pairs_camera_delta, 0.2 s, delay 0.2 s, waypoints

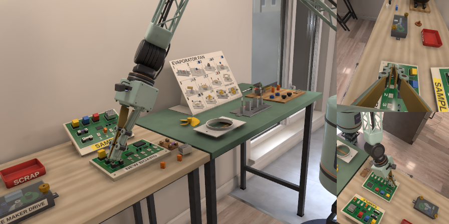R -172 132 870, -33 94 -5, -65 -19 74, 5. Base. Camera 446, -8 -95 -31

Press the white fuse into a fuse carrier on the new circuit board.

position x=+1 y=+8 z=+2 rotation rx=-0.2 ry=-0.7 rz=-0.3 grip=-5 | base forward=+0 left=+0 turn_left=+0.0
